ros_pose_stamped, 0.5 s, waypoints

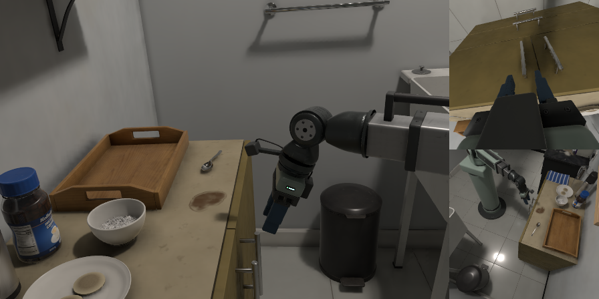R 671 -245 801, 37 0 -93, 0 100 0, 44. Camera 641 458 1277, 15 -90 -41, -99 -12 -8
pose: {position: {x: 0.6714, y: -0.2451, z: 0.8010}, orientation: {x: -0.001, y: 0.982, z: -0.002, w: 0.191}}
gripper: {position: 0.0444}

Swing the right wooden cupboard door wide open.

pose: {position: {x: 0.7082, y: -0.2476, z: 0.7093}, orientation: {x: 0.000, y: 0.982, z: 0.001, w: 0.191}}
gripper: {position: 0.0364}
